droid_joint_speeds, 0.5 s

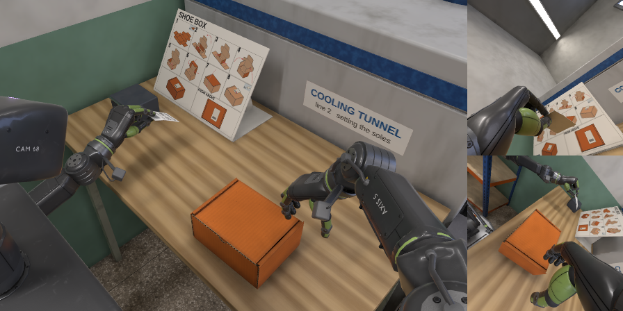R joints 114 36 -117 89 -48 57 125, 492 -111 153, 6 -12 -99, -4 99 -12, 69, tips 15 5 125, 21 89 125, 4 89 126, -12 90 121, -28 91 108. L joints -18 32 17 123 130 13 -93, 478 397 159, 93 10 -34, -33 -11 -94, 0, tips 15 -43 124, 16 -54 125, 7 -46 63, -10 -43 56, -22 -42 51. Torso joints 374. Base. Camera 49 -343 770, 53 52 -67, 70 -71 0

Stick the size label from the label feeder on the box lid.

[0.00, 0.00, 0.00, 0.00, 0.00, 0.00, 0.00, 0.28, 0.000, 0.000, 0.000, 0.000, 0.000, 0.000, 0.000, 0.000, 0.000, 0.000, 0.000, 0.000, 0.000, 0.000, 0.000, 0.03, -0.36, -0.66, 0.45, -0.22, 0.54, -0.45, 1.00, 0.000, 0.000, 0.000, 0.000, 0.000, 0.000, 0.000, 0.000, 0.000, 0.000, 0.000, 0.000, 0.000, 0.000, 0.000, -0.001, 0.000, 0.000, 0.000]
